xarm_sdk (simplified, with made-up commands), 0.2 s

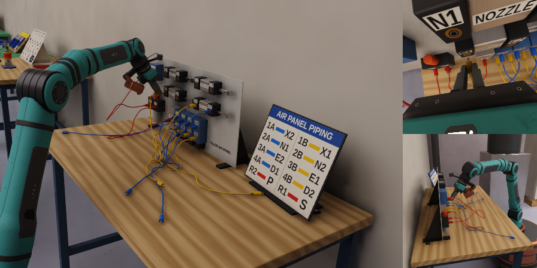R 697 613 213, 54 11 -83, 21 -98 0, 13. Base. Camera 193 -1059 617, 38 87 -32, 92 -38 5
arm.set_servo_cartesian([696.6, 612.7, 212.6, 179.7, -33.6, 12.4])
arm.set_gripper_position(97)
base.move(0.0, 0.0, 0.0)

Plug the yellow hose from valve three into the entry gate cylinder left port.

arm.set_servo_cartesian([701.6, 614.1, 214.3, 179.8, -33.7, 12.4])
arm.set_gripper_position(0)
